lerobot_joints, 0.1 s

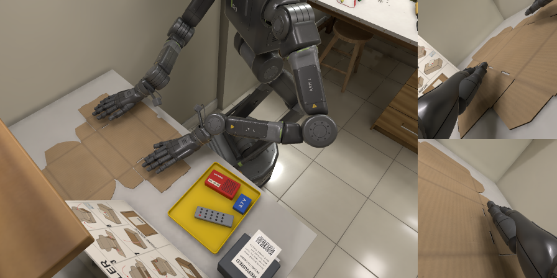R joints 43 -1 -61 72 -15 -69 68, 574 61 817, 31 -2 -95, 95 -5 31, 28, tips 55 104 74, 26 140 101, 5 153 102, -17 145 97, -40 123 85. L joints 5 58 -30 115 5 -45 59, 455 318 818, 31 0 -95, -95 -2 -31, 28, tips 55 -104 74, 26 -141 101, 5 -153 102, -18 -145 98, -40 -123 85. Torso joints 319. Base. Camera 532 838 1664, -22 -54 -81, -93 37 1
{"right_j1.pos": 42.9, "right_j2.pos": -1.4, "right_j3.pos": -61.2, "right_j4.pos": 71.8, "right_j5.pos": -14.6, "right_j6.pos": -69.0, "right_j7.pos": 67.8, "right_grip.pos": 29, "right_thumb_x.pos": 55.1, "right_thumb_y.pos": 103.8, "right_thumb_z.pos": 74.2, "right_index_x.pos": 26.1, "right_index_y.pos": 140.5, "right_index_z.pos": 100.8, "right_middle_x.pos": 4.6, "right_middle_y.pos": 153.5, "right_middle_z.pos": 102.0, "right_ring_x.pos": -17.4, "right_ring_y.pos": 144.7, "right_ring_z.pos": 97.3, "right_little_x.pos": -39.9, "right_little_y.pos": 123.1, "right_little_z.pos": 85.1, "left_j1.pos": 5.0, "left_j2.pos": 57.9, "left_j3.pos": -30.0, "left_j4.pos": 114.7, "left_j5.pos": 5.1, "left_j6.pos": -45.1, "left_j7.pos": 59.5, "left_grip.pos": 29, "left_thumb_x.pos": 55.2, "left_thumb_y.pos": -103.7, "left_thumb_z.pos": 74.4, "left_index_x.pos": 26.1, "left_index_y.pos": -140.6, "left_index_z.pos": 100.6, "left_middle_x.pos": 4.6, "left_middle_y.pos": -153.3, "left_middle_z.pos": 101.9, "left_ring_x.pos": -17.7, "left_ring_y.pos": -144.9, "left_ring_z.pos": 97.5, "left_little_x.pos": -39.9, "left_little_y.pos": -123.1, "left_little_z.pos": 85.1, "t1.pos": 319.4, "forward.pos": 0.0, "left.pos": 0.0, "turn_left.pos": 0.0}

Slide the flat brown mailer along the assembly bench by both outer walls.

{"right_j1.pos": 42.5, "right_j2.pos": -1.6, "right_j3.pos": -62.0, "right_j4.pos": 69.7, "right_j5.pos": -15.3, "right_j6.pos": -67.2, "right_j7.pos": 69.4, "right_grip.pos": 29, "right_thumb_x.pos": 55.4, "right_thumb_y.pos": 103.8, "right_thumb_z.pos": 74.0, "right_index_x.pos": 26.7, "right_index_y.pos": 143.0, "right_index_z.pos": 97.5, "right_middle_x.pos": 4.8, "right_middle_y.pos": 153.3, "right_middle_z.pos": 101.9, "right_ring_x.pos": -17.6, "right_ring_y.pos": 144.4, "right_ring_z.pos": 97.5, "right_little_x.pos": -39.9, "right_little_y.pos": 123.1, "right_little_z.pos": 85.1, "left_j1.pos": 4.3, "left_j2.pos": 56.4, "left_j3.pos": -30.2, "left_j4.pos": 112.8, "left_j5.pos": 3.3, "left_j6.pos": -43.5, "left_j7.pos": 59.6, "left_grip.pos": 30, "left_thumb_x.pos": 55.8, "left_thumb_y.pos": -103.4, "left_thumb_z.pos": 74.3, "left_index_x.pos": 26.7, "left_index_y.pos": -143.0, "left_index_z.pos": 97.5, "left_middle_x.pos": 4.8, "left_middle_y.pos": -153.2, "left_middle_z.pos": 101.9, "left_ring_x.pos": -17.8, "left_ring_y.pos": -144.6, "left_ring_z.pos": 97.9, "left_little_x.pos": -39.9, "left_little_y.pos": -123.1, "left_little_z.pos": 85.1, "t1.pos": 319.3, "forward.pos": -0.2, "left.pos": 0.1, "turn_left.pos": 0.0}
